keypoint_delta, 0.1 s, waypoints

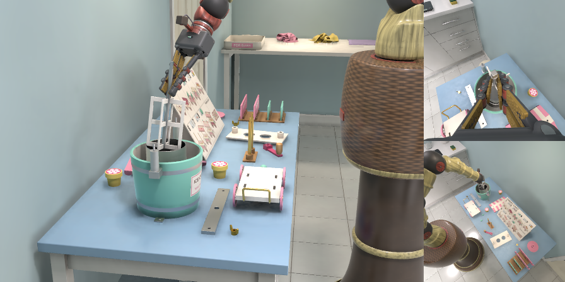R -111 325 1379, -42 73 -53, -78 0 62, 11. Base. Camera 662, 0 33 95, 100 0 0

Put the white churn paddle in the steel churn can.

R492483489504514521520514507 B500501500
